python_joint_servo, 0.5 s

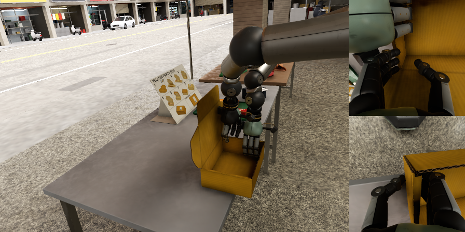R joints 76 32 -114 96 -51 -10 60, 468 -125 18, -1 16 -99, -1 99 16, 5, tips 0 -10 144, 23 13 146, 0 12 146, -23 12 146. L joints 85 0 -112 72 -56 1 64, 556 -92 103, 8 -19 -98, 18 97 -17, 33, tips 0 26 145, 23 -23 147, 0 -25 147, -23 -24 147. Torso joints 839. Base. Camera 298 830 614, 45 -80 -39, -89 -45 -9
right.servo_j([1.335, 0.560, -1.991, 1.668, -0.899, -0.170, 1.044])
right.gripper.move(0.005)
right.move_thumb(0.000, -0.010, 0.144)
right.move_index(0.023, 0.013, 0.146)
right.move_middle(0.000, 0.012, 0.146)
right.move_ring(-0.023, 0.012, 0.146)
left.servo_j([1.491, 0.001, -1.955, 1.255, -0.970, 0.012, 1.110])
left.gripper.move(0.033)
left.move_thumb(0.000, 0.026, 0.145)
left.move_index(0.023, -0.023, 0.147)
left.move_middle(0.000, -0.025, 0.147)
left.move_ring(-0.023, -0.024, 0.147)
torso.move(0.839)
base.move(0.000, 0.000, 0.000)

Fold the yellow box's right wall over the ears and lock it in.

right.servo_j([1.351, 0.526, -1.995, 1.677, -0.950, -0.208, 1.096])
right.gripper.move(0.013)
right.move_thumb(0.000, -0.016, 0.144)
right.move_index(0.023, 0.019, 0.146)
right.move_middle(0.000, 0.018, 0.146)
right.move_ring(-0.023, 0.018, 0.146)
left.servo_j([1.562, 0.195, -1.975, 1.473, -1.061, -0.003, 1.197])
left.move_index(0.023, -0.024, 0.147)
torso.move(0.840)
